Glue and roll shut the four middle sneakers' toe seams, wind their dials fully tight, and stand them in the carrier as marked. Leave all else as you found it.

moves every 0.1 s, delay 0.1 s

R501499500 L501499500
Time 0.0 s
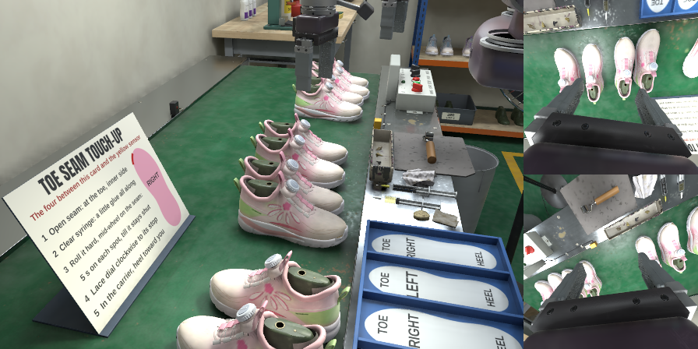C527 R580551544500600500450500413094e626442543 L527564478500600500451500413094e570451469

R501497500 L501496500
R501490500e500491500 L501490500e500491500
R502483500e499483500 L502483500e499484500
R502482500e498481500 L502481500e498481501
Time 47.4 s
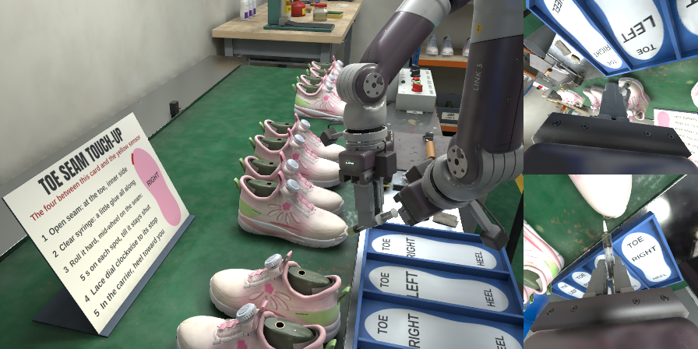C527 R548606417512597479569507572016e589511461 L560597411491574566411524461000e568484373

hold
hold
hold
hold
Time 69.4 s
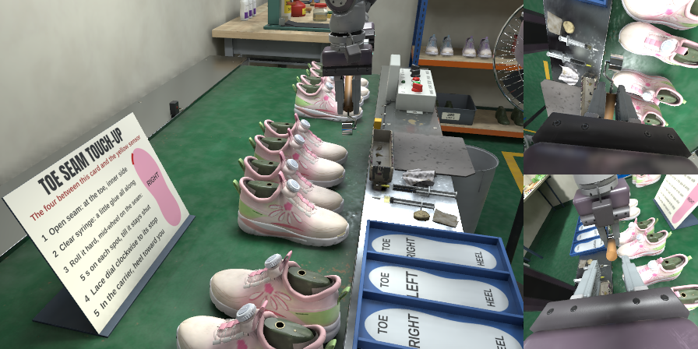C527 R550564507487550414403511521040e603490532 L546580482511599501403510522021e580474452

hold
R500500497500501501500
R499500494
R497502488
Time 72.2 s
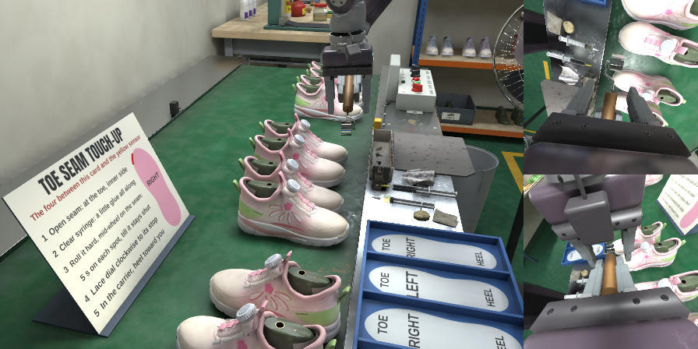C527 R546573488485549414403510522022e599495523 L546580482511599500403510522066e580474452

hold
hold
L501501497
L500504493
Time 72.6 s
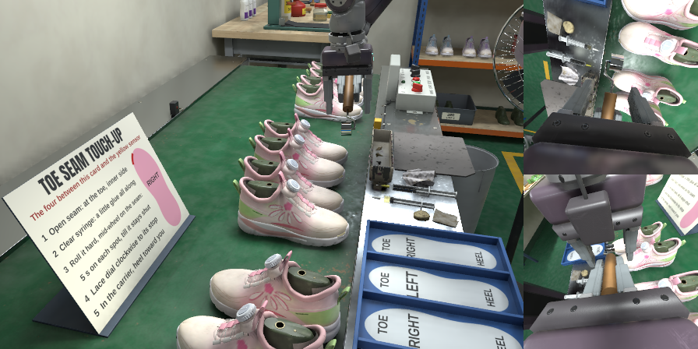C527 R546573488485549414403510522022e599495523 L546580482511599500403510522066e580474451

L499508488
L499511484
L499513482
L499513482
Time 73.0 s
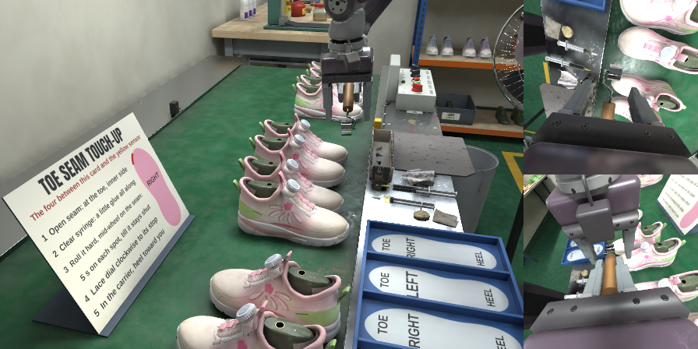C527 R546573488485549414403510522022e599495523 L546584477511599501403510522066e578476449

L499510486
L499505491
L500502495
L501500498
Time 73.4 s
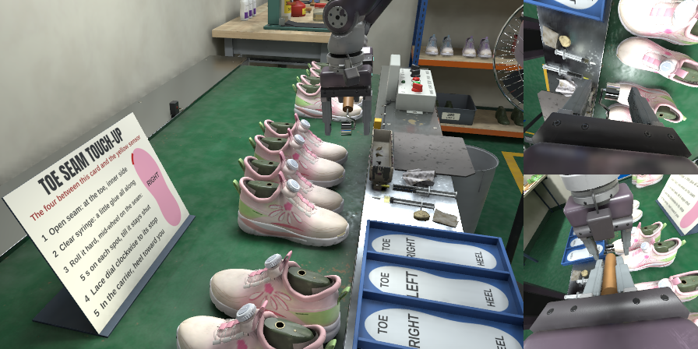C527 R546573488485549414403510522022e599495523 L545588472511599501403510522066e576477448

hold
hold
L501499499500500500460
L501499499500500500460
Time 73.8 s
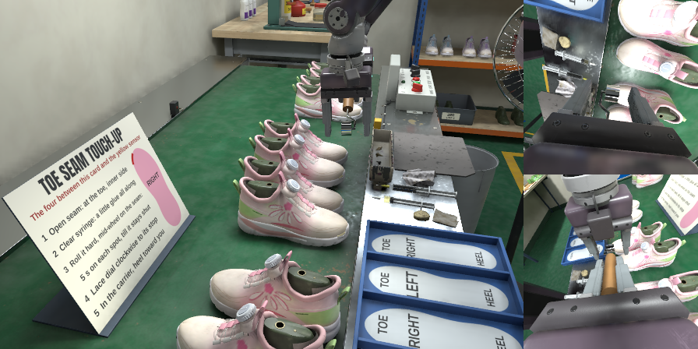C527 R546573488485549414403510522022e599495523 L545588472511599500403510522066e576477448

L501499499500500500460
L501499499500500500490
L501499499500500500490
L501499499500500500490
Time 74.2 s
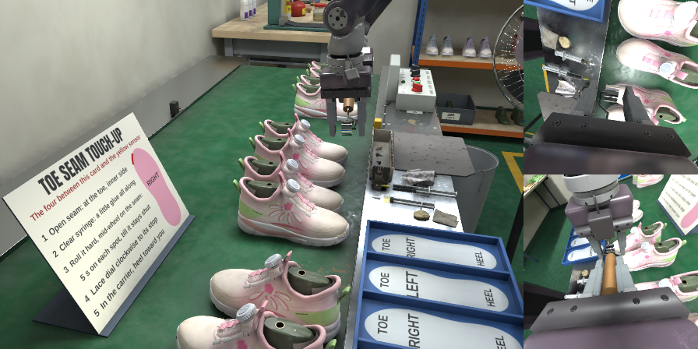C527 R546573488486549414403510522022e599495523 L545588472511599500403510522047e576477448

hold
hold
R501499500500501501508
hold
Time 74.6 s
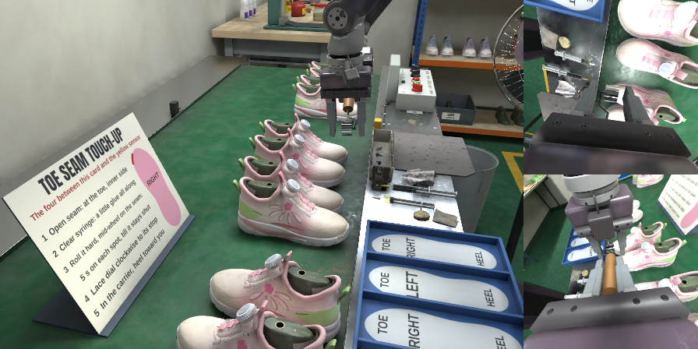C527 R546573488486549414403510522022e599495523 L545588472511599500403510522047e576477448

R501499499
R500499498501500500500
R500501496
R499503493
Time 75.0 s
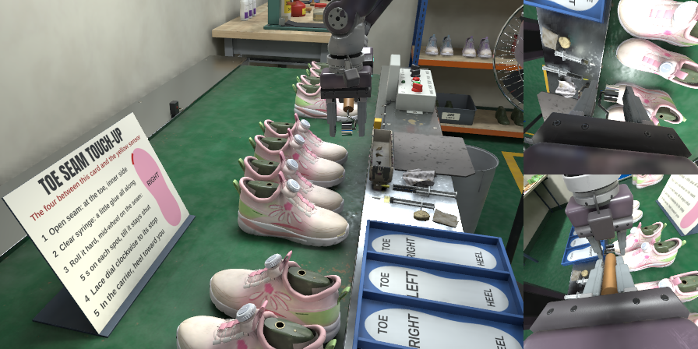C527 R546573488486549414403510522022e599495523 L545589472511599500403510522047e576477448

R499505490
R499505489
R499505488
R499504490
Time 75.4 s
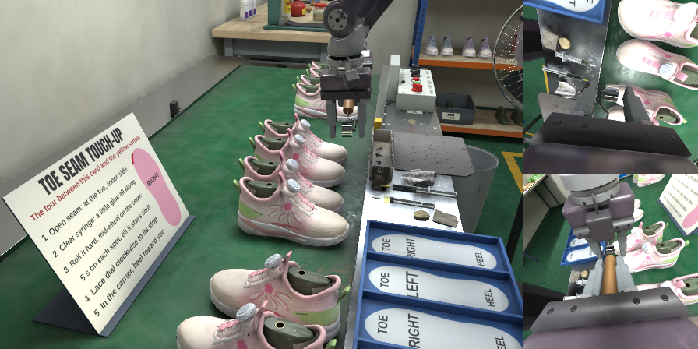C527 R545575485486549414403510522022e598496521 L545589471511599500403511522047e576477447

R499503492500501501490
hold
L502497502501500500500
R500501497
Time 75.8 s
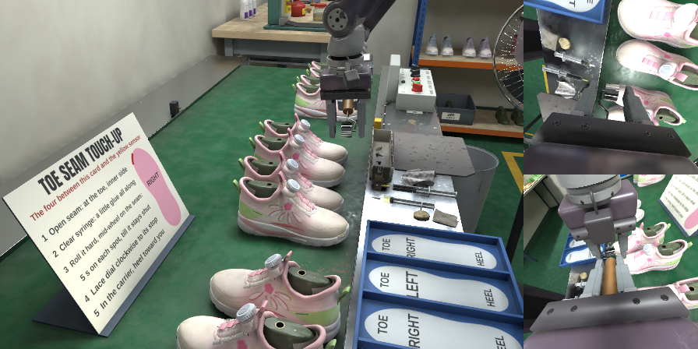C527 R545576483486549414403510522022e598497521 L545589471511599500403510521047e576477447

hold
hold
hold
hold
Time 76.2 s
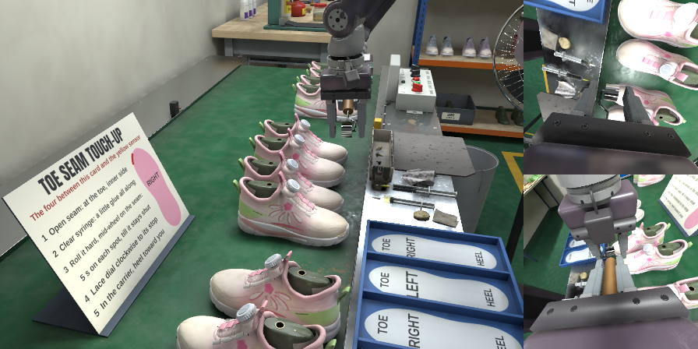C527 R545576483486549414403510522022e598497521 L545589471511599500403510521047e576477447

L501497501501500500521
hold
hold
L502498500500500500500
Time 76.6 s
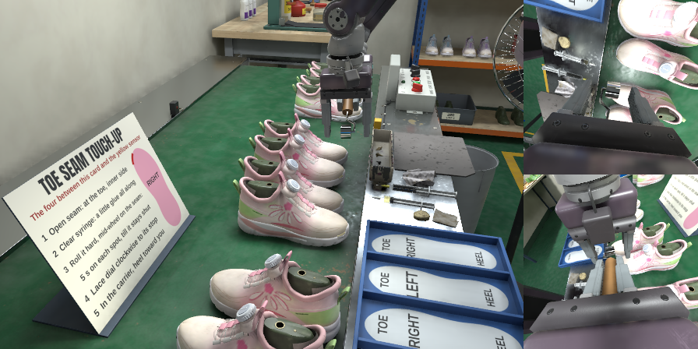C527 R545577483485549414403509523022e598497520 L545588472511599501403510521068e576477447

L501498500
R502498501 L500493499
R502496504 L499486499
R503492511 L498479499500503501500
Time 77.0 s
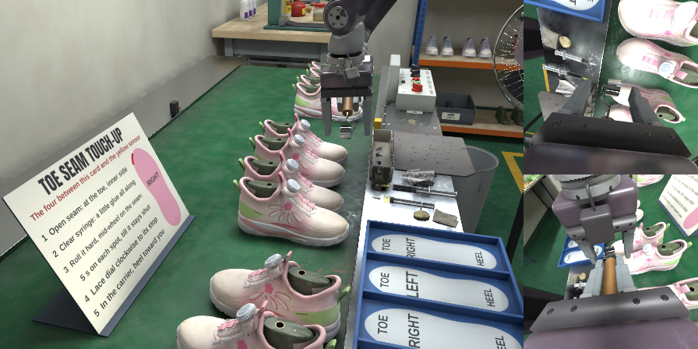C527 R545577483485549414403509523022e598496521 L545587472511599501403510521068e577475447

R505488519499501499500 L497476500500508501500
R507488526498505495500 L495482503499517503500
R509492528496510491500 L493491506498525504515
R510500527493516486500 L492499508498531505500
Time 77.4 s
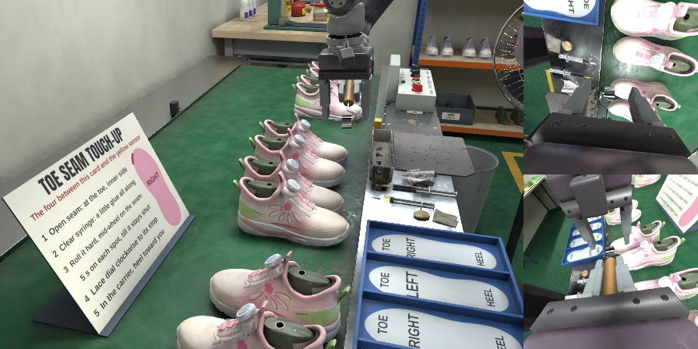C527 R547573492483548414405514527022e601493526 L543579473507600499408507538070e579471447

R511507523491521482500 L492503508499534506500
R512511520491523480500 L491505508499535507500
R512512520491524480500e513506512 L492505508499535507500
R512513520491524479500 L492505508499535507500
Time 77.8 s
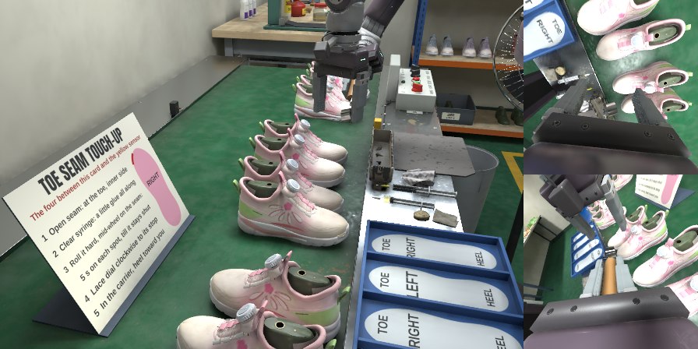C527 R551576502468544416424542550022e606495533 L538580477497600495437502578083e580473451

R512513520490524479500 L492505508499535507500
R511514521491524479500 L492506508499533506500
R512515521491524479500 L492508508499530506500
R512514521491524479500 L494511506500522505500
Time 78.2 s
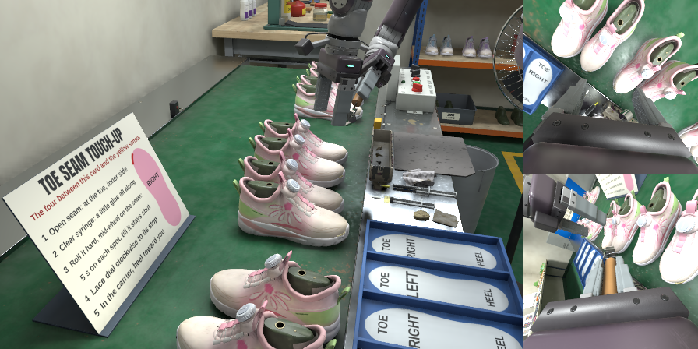C527 R556583512453545424463568563022e610496538 L535583481487599498482500598083e581476453

R513514521490525479500 L497514503500514503500
R513515521491525479500 L500512500500507501500
R513515521491524479500 L500507499
R512514520491523480500 L501503499
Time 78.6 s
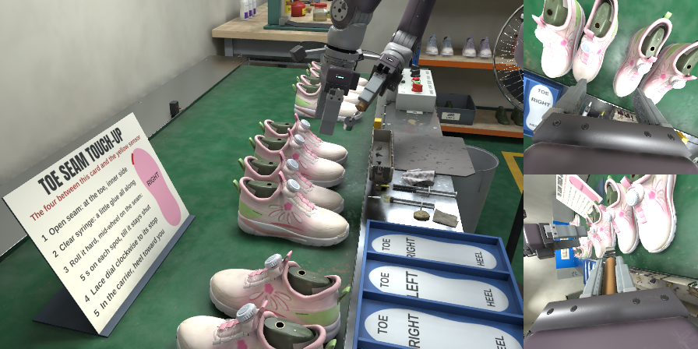C527 R561589522442551437509581558022e615495542 L534589482483599500501500600083e580479454

R511513519492521482500
R509510514494516486500
R507506509496511490500
R504502504498505495500
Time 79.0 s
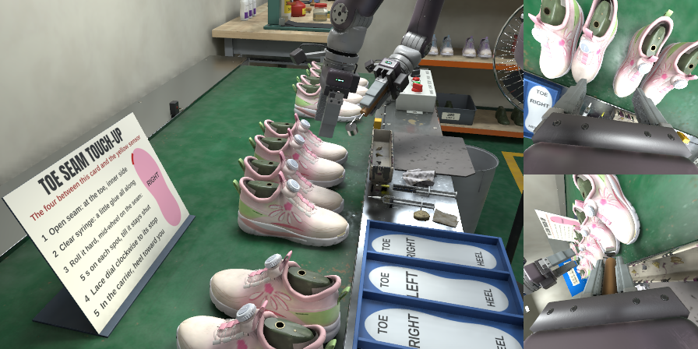C527 R565595529439559447542581541022e616495544 L534589482483599500501500600083e580479454

hold
hold
B501500499
B507497489
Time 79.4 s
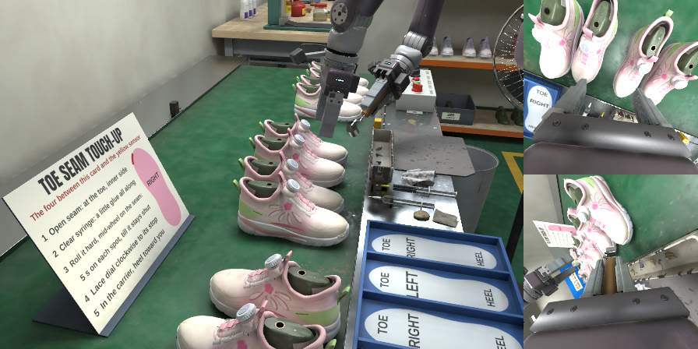C527 R566595530439560448546580539022e616495545 L534589482483599500501500600083e580479454

B519491472
B530486455
B537482444
B538482443
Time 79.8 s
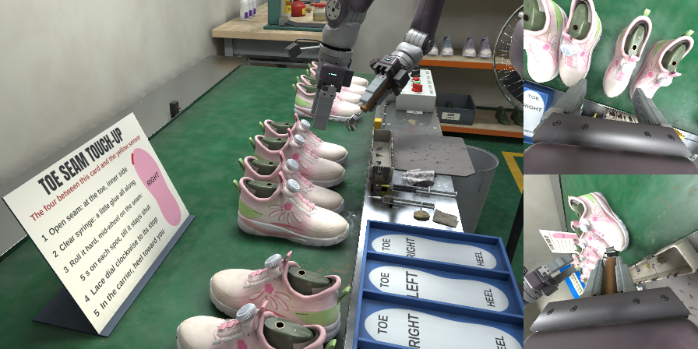C527 R566595544434560455549580535022e618495557 L529589499483598502510500599083e571480470

B533484451
B522489466
B509495484
hold
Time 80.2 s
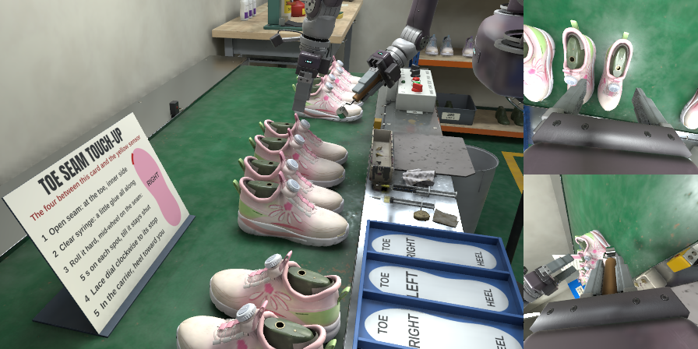C527 R567596565430560462553580528022e620494567 L525590525484599503523500597083e565479486

hold
L499500498
hold
hold
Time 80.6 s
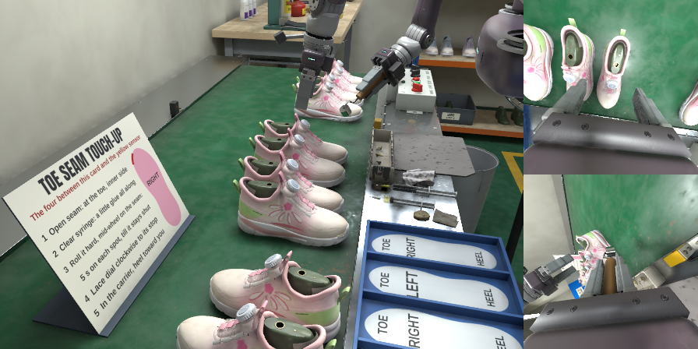C527 R568595563429560463553580528022e620495567 L526589523483599504522500597083e564480486

hold
hold
hold
hold
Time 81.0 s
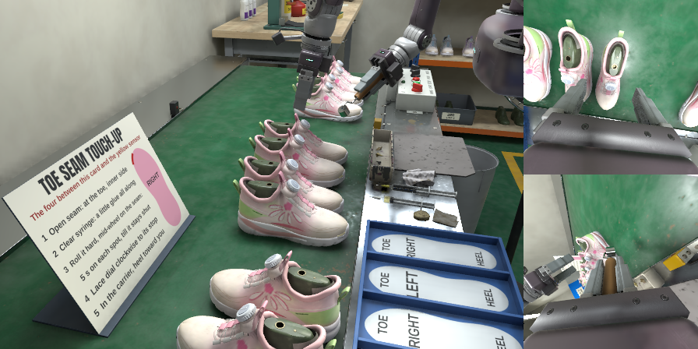C527 R567595564429560463553580528022e620495567 L526589524483599504523500597083e564479486

L500501499
L501507500
L503515500
L506527500500501500500
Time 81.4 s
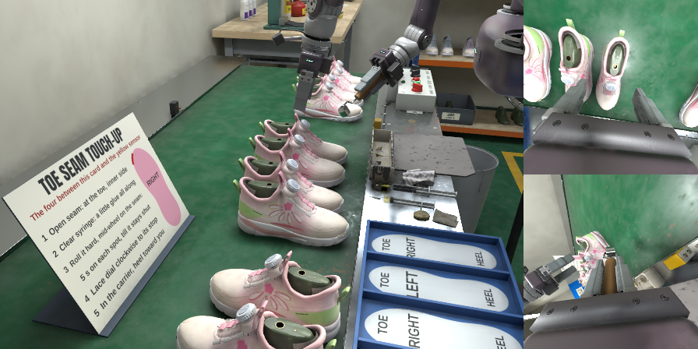C527 R567595564429560463553580528022e620495567 L526591524483599504523500597083e564482487

L507537500
L505543500
L503543499
L502538499
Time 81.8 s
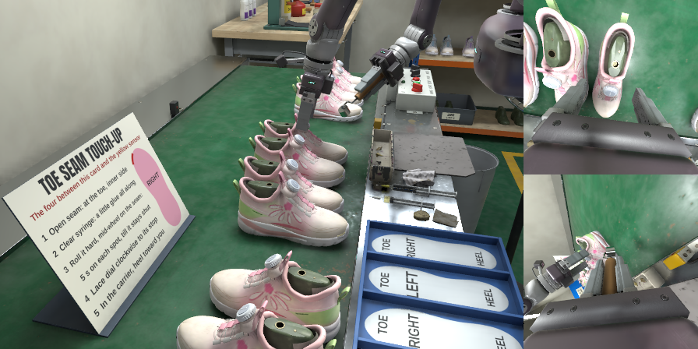C527 R567595564429560463553580528022e620495567 L528607525484599503523500597083e563496490

L502530499
L501519499
L500509499
L500503499
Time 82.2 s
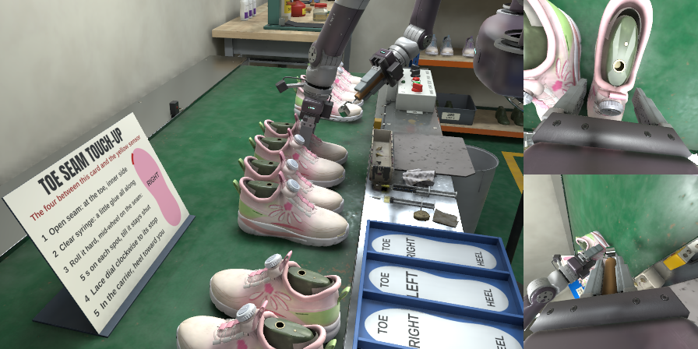C527 R567595564429560463553580528022e620495567 L528619525484599504523500597083e562504491

hold
hold
L500499499500500500460
L500499498500500500460
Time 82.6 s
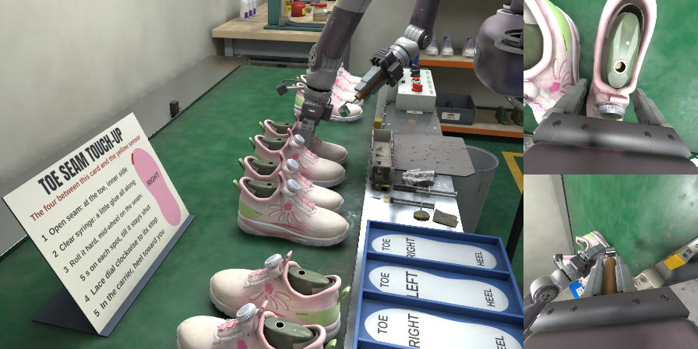C527 R567595564429560463553580528022e620495567 L528619525484599504523500597083e562505491

L501499498500500500460
hold
L501499499500500500460
L500499500501500500490
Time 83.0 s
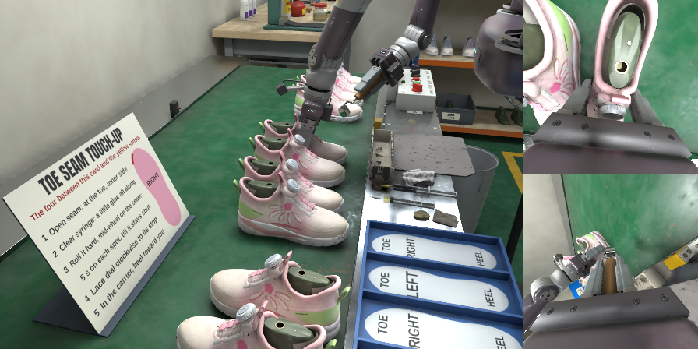C527 R567595564429560463553580528022e620495567 L528620524484599504523500597068e562505491

L500499500501500500490
L499499500501500501490
R500499497 L497498500
R500499491500499499500 L491498502
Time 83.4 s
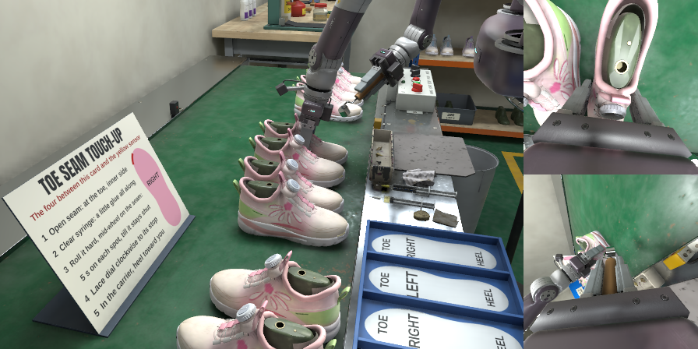C527 R567595564429560463553580528022e620495567 L528620524483599504523500597068e562505491

R499499483501498499500 L485498503500500500500
R497498472501497498500 L479498504500498500500
R496499462501496497500 L475498505501496500500
R495500458501495496500 L478500504501496500500
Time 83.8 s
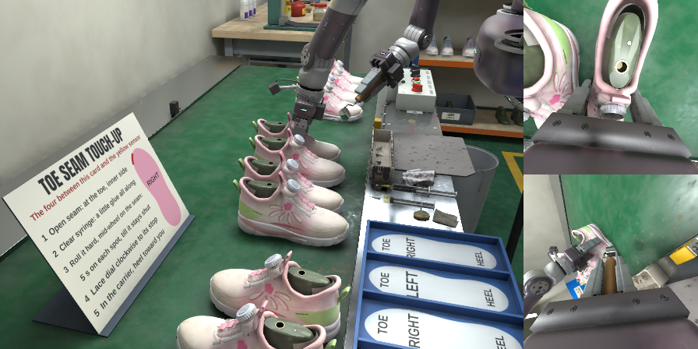C527 R566595555432563461555578531022e617492561 L521620526484599503522500598068e558509490

R495503459501495496500 L484502503501497501500
R496508467500496498500 L492504502501498501500
R496515477500497499500 L496507501
R496520487 L498509500
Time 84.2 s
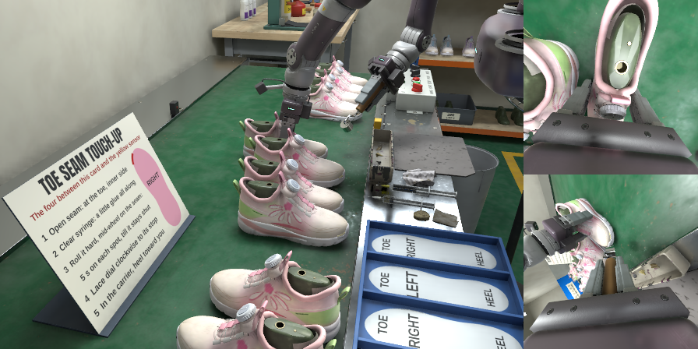C527 R564598540438566458556575535022e611494554 L516620528484599502518500598068e557513490

R495522495 L498510500
R496518499
R497512500
R498505500
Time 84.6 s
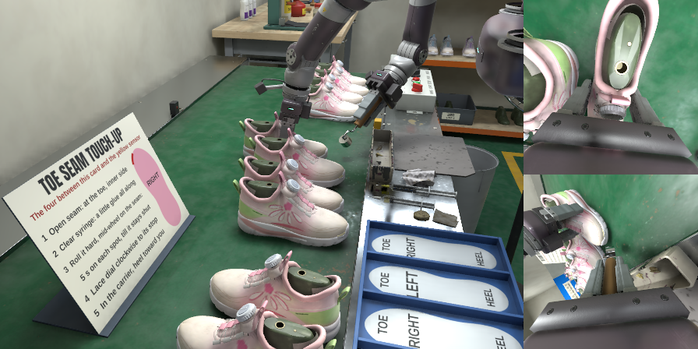C527 R563607537439566457556575536022e608501554 L516620528484599502517501598068e557514490

hold
hold
hold
hold
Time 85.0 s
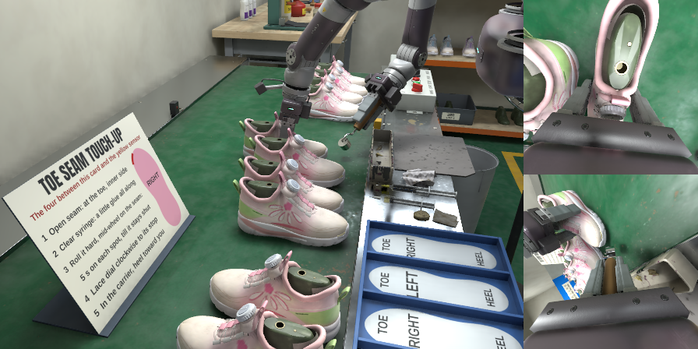C527 R563607537438567458556575536022e608501554 L516620528484599502517501598068e557514490

R497500502
R497501502
hold
R498500501
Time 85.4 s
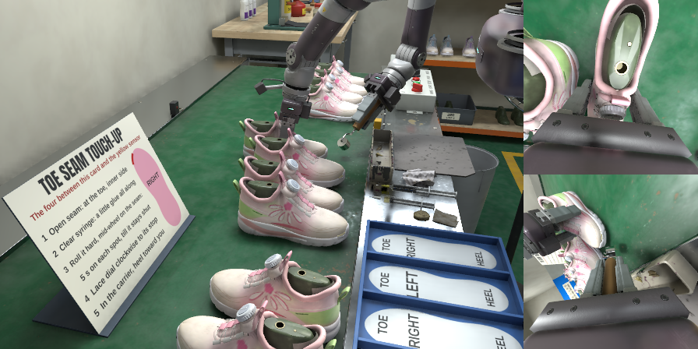C527 R563608538439567458556575536022e608502554 L516620528484599502517501598068e557514490

hold
hold
R496501502500498499500
R492502506500496499500
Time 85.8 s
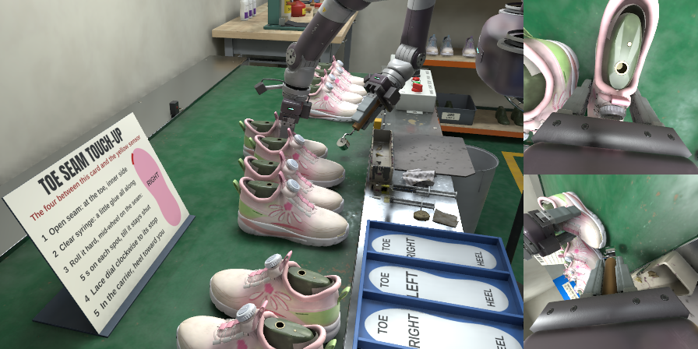C527 R562608538439567458556575536022e608502554 L516620528484599502517501598068e557514490

R487504510499493499500
R484506513499491500500
R482507515499490500500
R482507514499490499500
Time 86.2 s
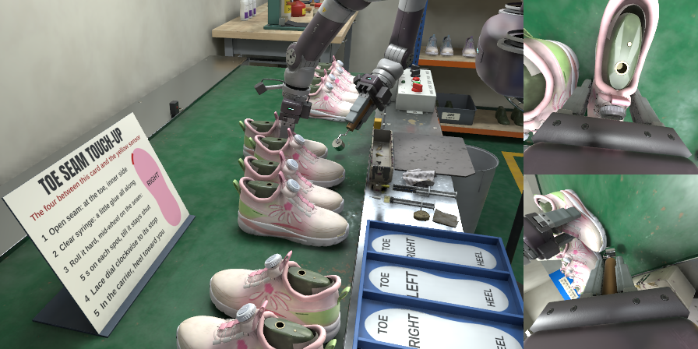C527 R557610542445567450552575542022e603506559 L516620528484599502517501598068e557514490

R484506511500491499500
R486505507500493499500
R488503500
R490502494500499500500
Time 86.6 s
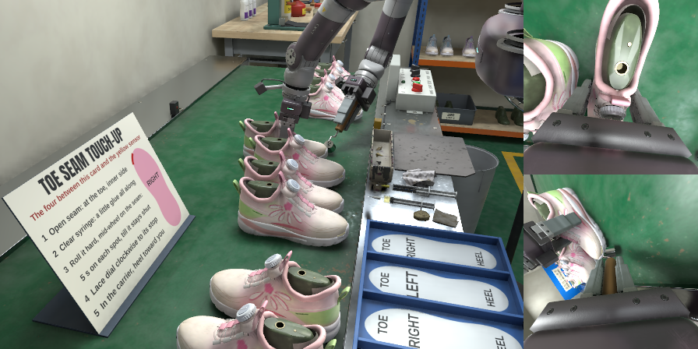C527 R551612546452567443548574547022e599511561 L516620528484599502517501598068e557514490

R491502490
R491502490501500500500
R491503489 L499510500
R492503489
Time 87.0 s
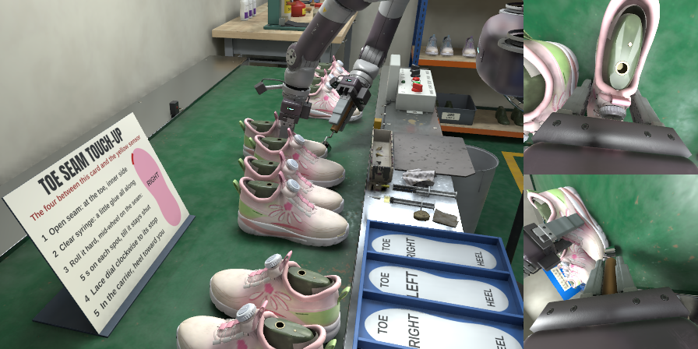C527 R548612544452568444548573548022e598510559 L515620528483598502519501598068e557514490

R494503490
hold
hold
hold
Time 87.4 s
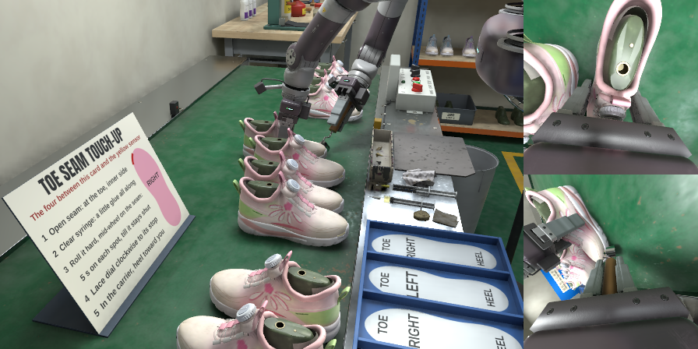C527 R548612544452569445548573549022e597509559 L515620528483598502519501598068e557514490

hold
hold
hold
R498502494
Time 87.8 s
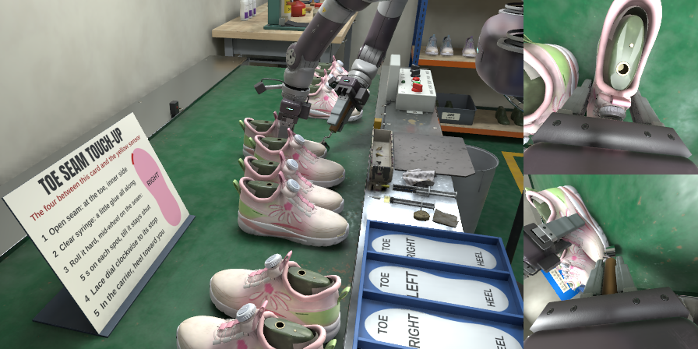C527 R547612544452569445548573549022e597509558 L515620528483598502520501598068e557514490

R502501499
R505500506
R507498511
R504499510
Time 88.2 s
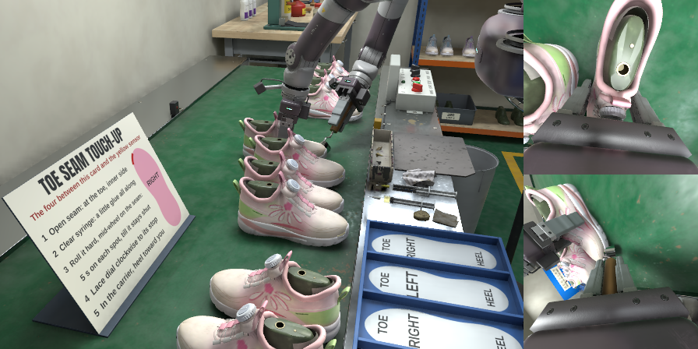C527 R549612545452567443547574548022e599510561 L515620528483599502519501598068e557514490

R499501504
R494502497
R491501492500500500500
R491501489
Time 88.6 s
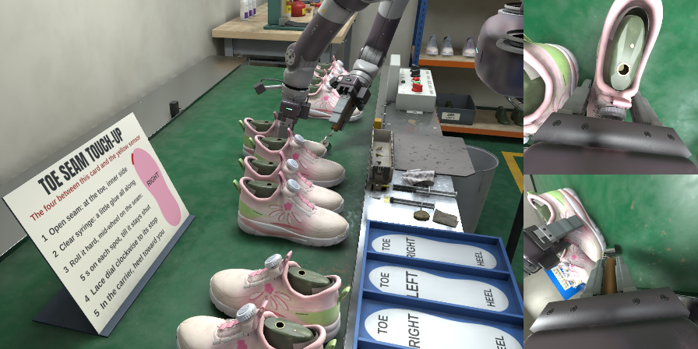C527 R548612546452567443547574548022e598511561 L515620528483599502519501598068e557514490

R492502489
R494502491
R493502490
R493503490
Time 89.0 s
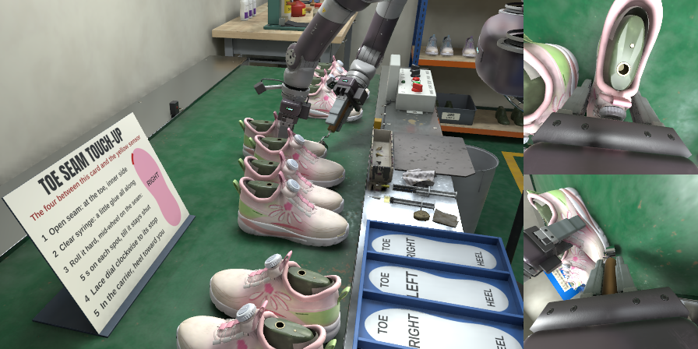C527 R546612544452568444548573548022e597510559 L515620528483598502519501598068e557514490

hold
hold
hold
hold
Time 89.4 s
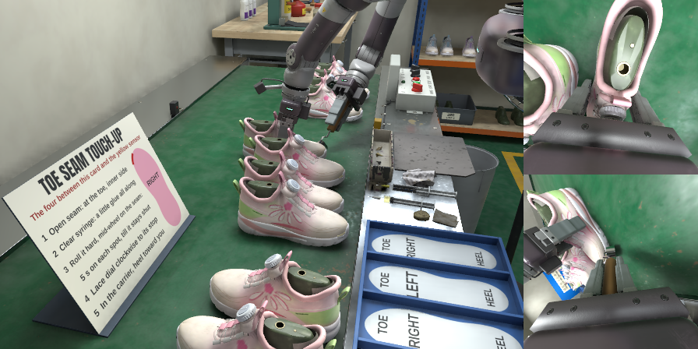C527 R546612545452568445548573549022e597510559 L515620528482598502520501598068e557514490

hold
hold
hold
hold
